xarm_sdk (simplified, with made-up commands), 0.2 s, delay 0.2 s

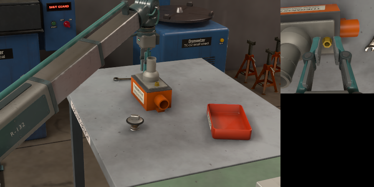R 702 540 105, 0 0 -100, 1 100 0, 21. Base. Camera 197 -816 635, 31 86 -40, 94 -33 2
arm.set_servo_cartesian([701.7, 540.4, 105.2, 180.0, 0.0, 179.4])
arm.set_gripper_position(184)
base.move(0.0, 0.0, 0.0)

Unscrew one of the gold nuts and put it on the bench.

arm.set_servo_cartesian([701.8, 540.3, 105.1, 180.0, 0.0, 124.0])
base.move(0.0, -0.3, 0.0)
